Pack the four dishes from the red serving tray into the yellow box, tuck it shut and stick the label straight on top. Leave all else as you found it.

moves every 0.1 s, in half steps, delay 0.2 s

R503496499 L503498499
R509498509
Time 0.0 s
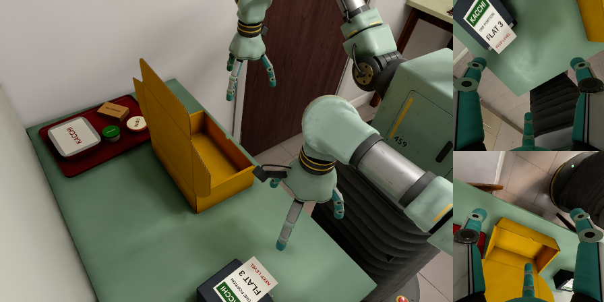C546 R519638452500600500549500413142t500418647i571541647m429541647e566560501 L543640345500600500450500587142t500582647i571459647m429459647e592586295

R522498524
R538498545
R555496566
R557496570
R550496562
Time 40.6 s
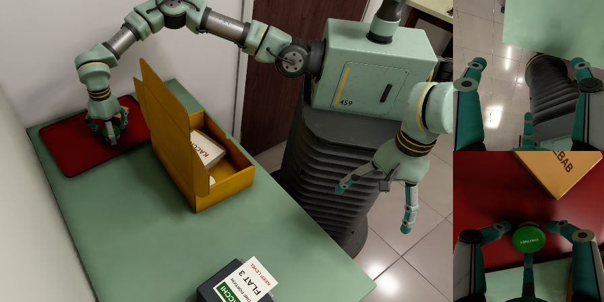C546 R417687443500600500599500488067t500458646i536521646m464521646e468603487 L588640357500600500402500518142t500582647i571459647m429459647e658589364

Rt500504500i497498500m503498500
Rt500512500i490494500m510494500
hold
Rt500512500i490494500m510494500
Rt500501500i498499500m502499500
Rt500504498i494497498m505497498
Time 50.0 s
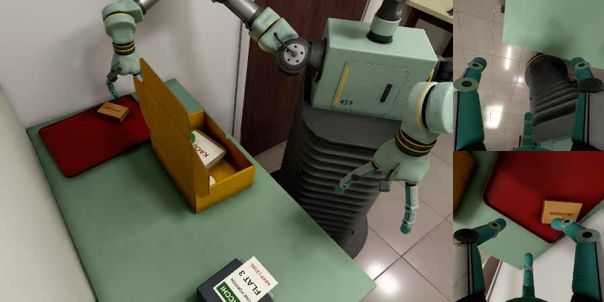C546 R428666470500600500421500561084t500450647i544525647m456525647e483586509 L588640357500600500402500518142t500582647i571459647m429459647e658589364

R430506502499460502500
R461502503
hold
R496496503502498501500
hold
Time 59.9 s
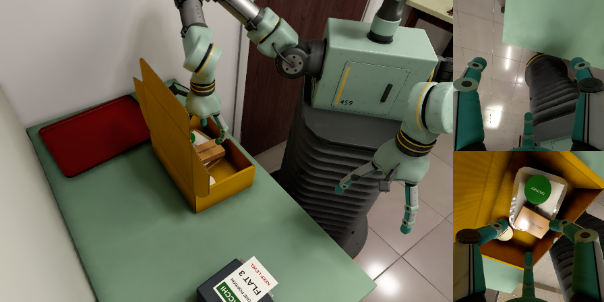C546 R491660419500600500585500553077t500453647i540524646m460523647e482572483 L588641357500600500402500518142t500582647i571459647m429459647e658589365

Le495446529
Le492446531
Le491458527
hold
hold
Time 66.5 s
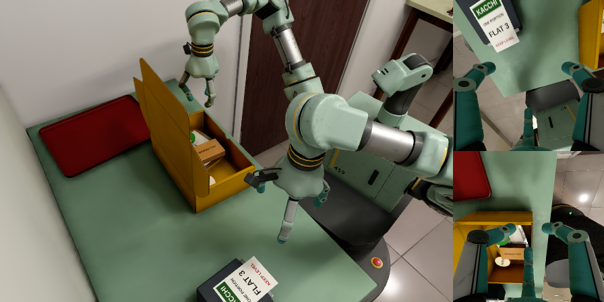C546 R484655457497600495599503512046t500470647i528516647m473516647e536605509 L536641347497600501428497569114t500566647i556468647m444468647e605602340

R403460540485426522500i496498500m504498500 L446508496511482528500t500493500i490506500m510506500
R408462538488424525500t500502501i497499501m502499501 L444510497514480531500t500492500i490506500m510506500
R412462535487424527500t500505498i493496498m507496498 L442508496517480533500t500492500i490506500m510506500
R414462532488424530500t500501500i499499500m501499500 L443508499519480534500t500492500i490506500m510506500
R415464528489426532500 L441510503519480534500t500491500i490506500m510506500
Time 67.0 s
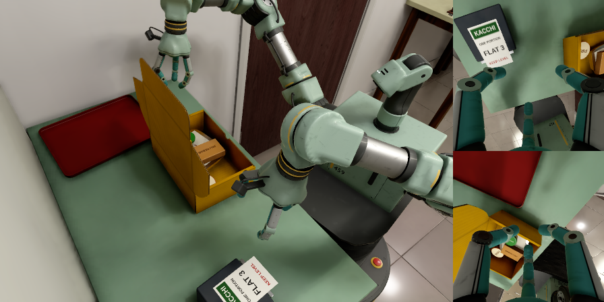C546 R463647465490598481578520559036t500474646i522513646m478513646e529609509 L524643346477597508422477558084t500556647i541476647m459476647e604607334

R414466521492426536500t500498501i502501501 L441508507520480532500t500491500i489506500m511506500
R417466511493426537500 L444508511519482529500t500489500i489506500m511506500
R419470492494428539500 L448508515516486523500t500488500i490505500m510505500
R427474472496430540500 L456506517514490518500t500488500i495503500m505503500
R448484446496440536500 L466504519509492513500t500487500i497502500m503502500
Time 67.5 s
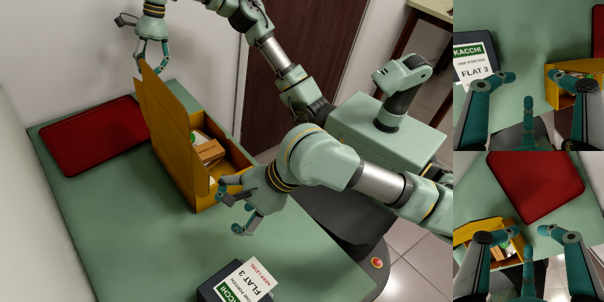C546 R444640468481592466530539587036t500474647i522513646m478513646e519613502 L510645348455588516423453543051t500541647i526485647m474485647e603615327

R469494430498452532500 L473504518t500497499i496502499m504502499
R491500431499470521500 L481502515502498505500t500494498i490506496m510506496
R504502446498482513500 L489500513t500498499i498501499m502501499
R507500468 Lt500491498i493504497m507504497
L498498504t500499501i505497502m495497502
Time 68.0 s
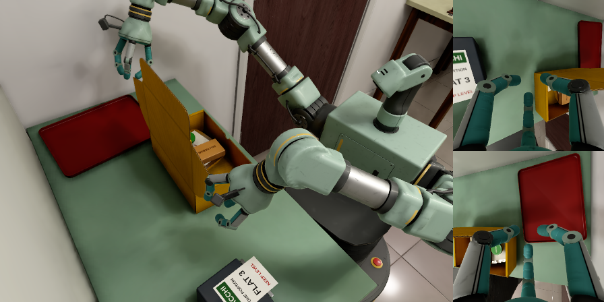C546 R437639455476587457492542590036t500474647i522513646m478513646e514615498 L504646351449584518424447538030t500529646i517490645m483490645e600617328

R504498495499500502500 Lt500499500i501500500m499500500
Lt500501501i506497502m494497502
L504498500
R504496500
hold
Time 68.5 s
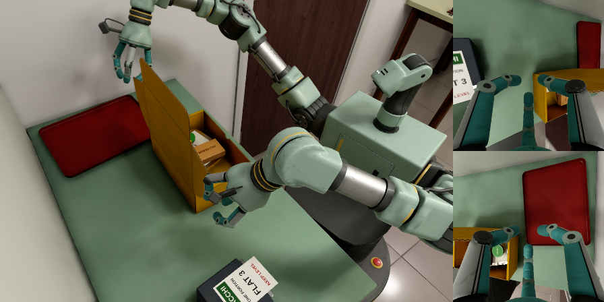C546 R437639453475586456490543590036t500474647i522513646m478513646e514615499 L503646352449584518425447538034t500526646i521488646m479488646e599617328

hold
hold
R504496500 L506496501
L506494501
hold
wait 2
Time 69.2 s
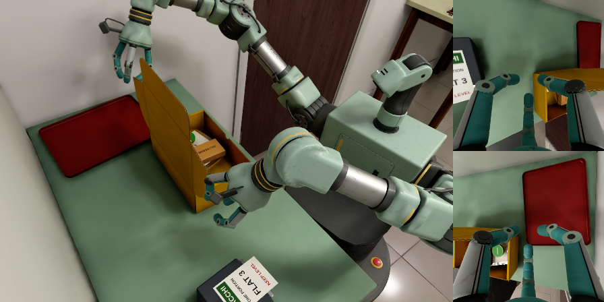C546 R437639453475586456490543590036t500474647i522513646m478513646e514615499 L503646352449584518425447538036t500526646i522487646m478487646e600617328

hold
R511498486504500495500 L494500513504500497500
R520500472507500490500 L485502526505500494500
R529502458510500485500 L476506540507500490500
R532506453510500483500 L474508545508500488500
R531506455510500483500 L474506545508500488500
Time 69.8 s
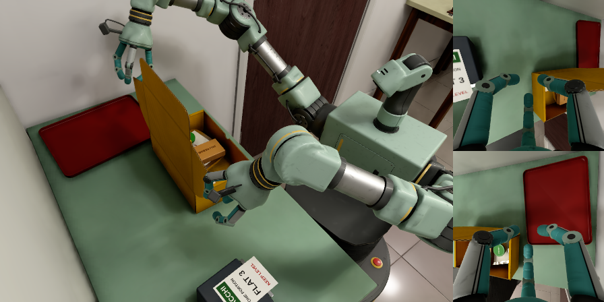C546 R439639451478588458492541591036t500474647i522513646m478513646e514613495 L502646354451585519423448537036t500526646i522487646m478487646e596617331

R528504460510500485500 L478504541507500490500
R520500472 L487502527
hold
hold
hold
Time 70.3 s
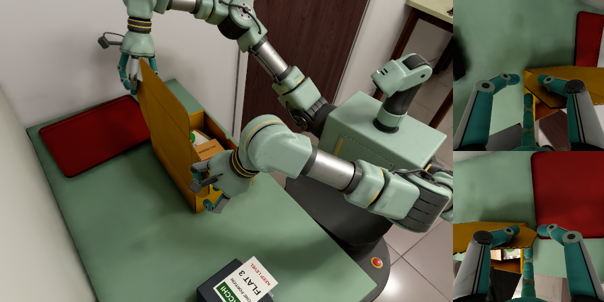C546 R444641443488593464496535593036t500474647i522513646m478513646e513610489 L497648362457587523420452535036t500526646i522487646m478487646e588619340

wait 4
R504498502
hold
hold
Rt500505500i496498500m504498500 Lt500496500i496502500m504502500
hold
Rt500505500i496498500m504498500 Lt500496500i496502500m504502500
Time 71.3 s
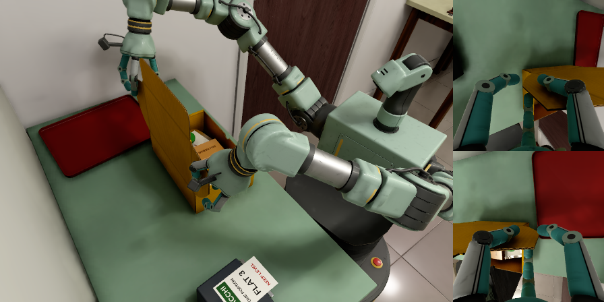C546 R444641443488593464496535593036t500474647i522513646m478513646e513610489 L497648363457587524420452535036t500526646i522487646m478487646e588619340

Rt500505500i496498500m504498500 Lt500496500i496502500m504502500
Rt500505500i496498500m504498500 Lt500496500i496502500m504502500
Rt500505500i496498500m504498500 Lt500496500i496502500m504502500
Rt500505500i496497500m504498500 Lt500496500i496503500m504503500
Rt500505500i496497500m504498500 Lt500496500i496503500m504503500
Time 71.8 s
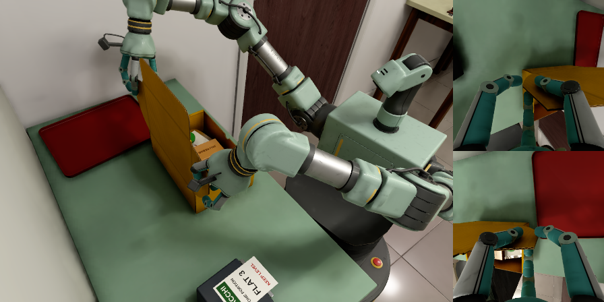C546 R444641443488593464496535593021t500483647i516510647m484509647e513610489 L497648363457587524420452535022t500519646i516490647m484490647e588619340

Rt500505500i496497500m504498500 Lt500496500i496503500m504503500
Rt500505500i496498500m504497500 Lt500496500i495502500m505502500
Rt500505500i495498500m504497500 Lt500496501i496502500m504502500
Rt500506500i495498500m501500500 Lt500496501
Rt500506500i495497500 Lt500498498i495503497m505503497
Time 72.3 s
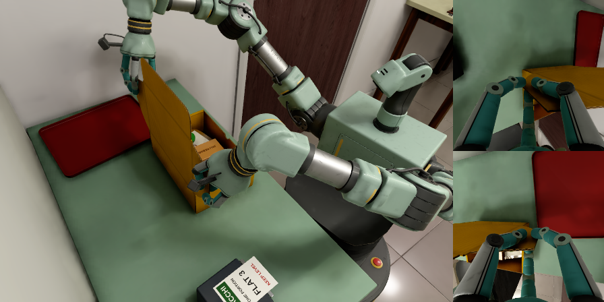C546 R444641443488593464496535593008t500490647i511506647m489507647e513610489 L497648363457587524420452535009t500513646i511494647m489494647e588619340

R502498501t500505499i495497500m500500499 Lt500494496i490506494m510506494
Rt500505497i496497497m505496497 L502498501t500494495i489506493m511506492
Rt500510494i489493492m513492493 Lt500493496i489505493m512507492
Rt500516490i483489486m520488487 Lt500493496i489505493m513507492
Rt500517490i481489486m522487486 Lt500492496i489505493m514508492
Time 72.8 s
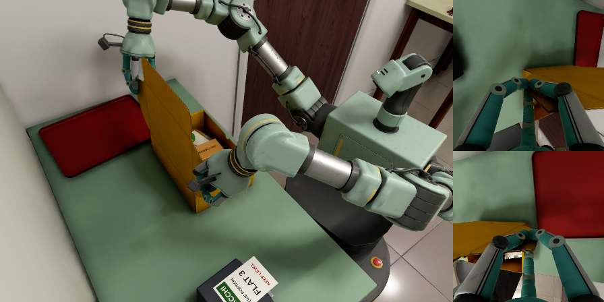C546 R444641443488593465496535594003t500493647i506504647m488507647e513610489 L496648363458587524420452535002t500510645i507498645m491495646e588619340

R506496501501504498500 L506496501501496498500
R508496502504510497500m520488487 L510496503502490496500
R513496506504520495500 L514496507503480493500
R519496507508530493500 L519496511505472489500
R524494509510540489500 L523496518508464488500
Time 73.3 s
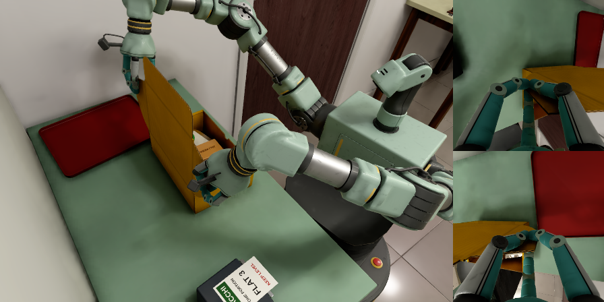C546 R444641443488593466500534594000t500495646i506504646m491506646e514609488 L497648363458588523418453532002t500509645i507498644m491495646e588618340

R527496509511546487500e512484494 L524496523509458486500
R530496506510550485500 L524496525511456486500i488503493
R531496504508550484500m519487487 L521498526513454486500i486503492m513509491
R533496500506552483500i481489486 L519498529515454487500t500491495i484505491m514511490
R532496498504552482500m518486487 L518498531514454489500t500490494i482506489m515513488
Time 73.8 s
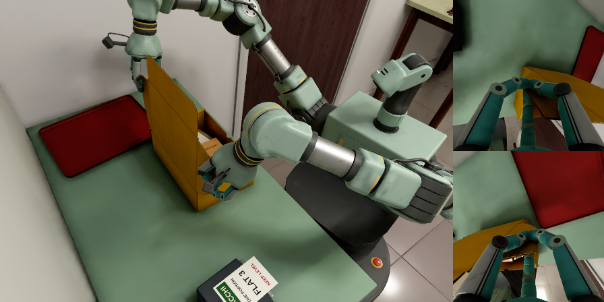C546 R449641445488596476531526591000t500495646i507504646m492507646e517605488 L501648366461590517409460504001t500508644i508499645m493494646e590614342

R536496495502552481500e501496494 L517498535516454490500i481506488m515514488
R537496493500550482500e498502499 L516498536517454493500m514515488
R537498493499550484500e500502504 L513500537518456495500
R535498492497550483500 L511500537516456499500t500490494i482505489
R536500491494550484500 L509502536517456502500
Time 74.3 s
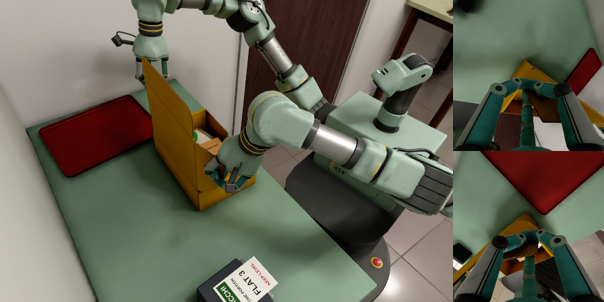C546 R455641446492598483565518574000t500496646i506504646m491507646e519604488 L504648372462592514411468469000t500508644i507499644m493494645e592612344

R534502490492550485500 L507504537518456504500
R536504491489550486500m519488486 L506506538519454507500i484507489
R537506489484552488500 L505508540518452509500
R538508490481552489500 L505510540518452513500
R538510490478550491500 L505512540515456519500
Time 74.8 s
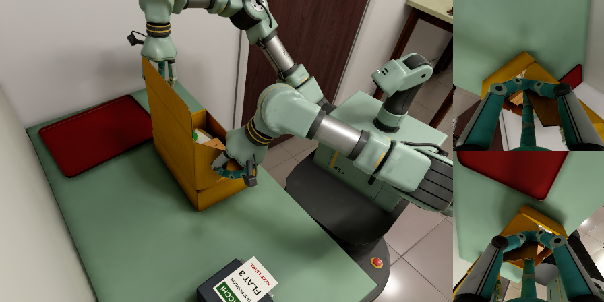C546 R461642444496598480589512544000t500496646i506504646m491506646e522603493 L505649379456589512427472437000t500508644i507499644m493495645e595609343

R537512493476544495500 L506514534514464522500
R533514496472534498500 L507516528513474524500
R531518504470520501500 L509520522511484528500e523490484
R530522508469508505500 L514524518507496532500e527492477
R531530515469502514500 L519530516498504537500i483505490m517514487e528490478
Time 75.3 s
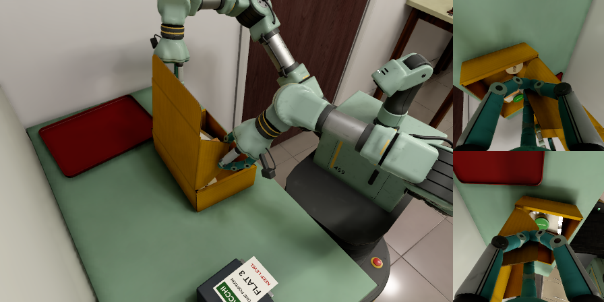C546 R468644443491594466599513510000t500496646i506504646m490507647e526610508 L506651386441581506452471417001t500508644i507500644m492495646e599606342

R533536518469498523500 L523536516492506539500
R534542517471496528500 L523542516486506538500
R532544516474496530500e524616585 L523546516485506535500
R530546512478496532500e531604570 L520546514485508531500
R528548511481496531500 L519548511487508527500
